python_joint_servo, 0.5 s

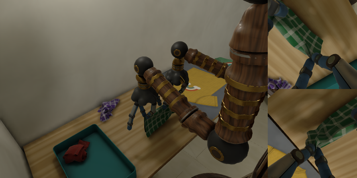R joints 45 -4 -71 112 -3 -110 12, 467 -32 155, 1 1 -100, 98 21 1, 0, tips 0 -4 181, 115 0 177, 3 11 184, -115 0 177. L joints 12 -8 -16 119 -2 -110 10, 467 196 155, 2 0 -100, -99 -11 -2, 0, tips 0 11 181, 116 0 177, 0 -7 182, -115 0 177. Torso joints 598. Base. Camera -43 625 778, 67 -48 -57, -63 -78 -8
right.servo_j([0.792, -0.065, -1.240, 1.961, -0.060, -1.921, 0.212])
right.gripper.move(0.000)
right.move_thumb(0.000, -0.004, 0.181)
right.move_index(0.115, 0.000, 0.177)
right.move_middle(0.003, 0.011, 0.184)
right.move_ring(-0.115, 0.000, 0.177)
left.servo_j([0.203, -0.136, -0.288, 2.075, -0.041, -1.925, 0.173])
left.gripper.move(0.000)
left.move_thumb(0.000, 0.011, 0.181)
left.move_index(0.116, 0.000, 0.177)
left.move_middle(0.000, -0.007, 0.182)
left.move_ring(-0.115, 0.000, 0.177)
torso.move(0.598)
base.move(0.000, 0.000, 0.000)

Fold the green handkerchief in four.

right.servo_j([0.818, 0.063, -1.344, 1.819, 0.060, -1.830, 0.332])
right.gripper.move(0.001)
right.move_thumb(0.000, 0.032, 0.155)
right.move_middle(0.000, -0.043, 0.140)
right.move_ring(-0.116, 0.000, 0.177)
left.servo_j([0.202, -0.093, -0.290, 1.930, -0.030, -1.838, 0.184])
left.move_thumb(0.000, -0.026, 0.153)
left.move_middle(0.000, 0.044, 0.139)
left.move_ring(-0.116, 0.000, 0.177)
